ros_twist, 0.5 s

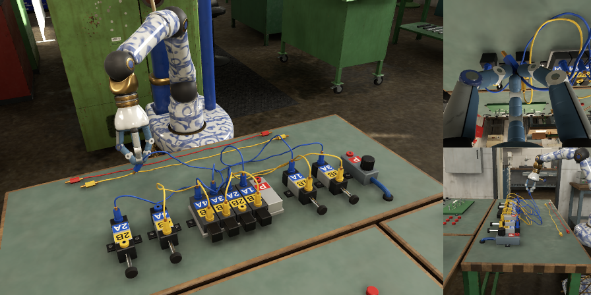R 531 -271 156, 29 0 -96, 53 83 16, 7, tips 0 -16 146, 12 3 145, -5 0 142. Base. Camera 1383 -368 701, -79 31 -53, 39 92 -3

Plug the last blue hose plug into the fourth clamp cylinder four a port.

twist: {linear: {x: 0.127, y: 0.031, z: -0.008}, angular: {x: 0.67, y: -0.36, z: -0.40}}
gripper: {position: 0.000}
thumb: {thumb_x: 0.000, thumb_y: 0.000, thumb_z: 0.000}
index: {index_x: 0.000, index_y: 0.000, index_z: 0.000}
middle: {middle_x: 0.000, middle_y: 0.000, middle_z: 0.000}
cmd_vel: {linear: {x: 0.000, y: 0.000}, angular: {z: 0.000}}
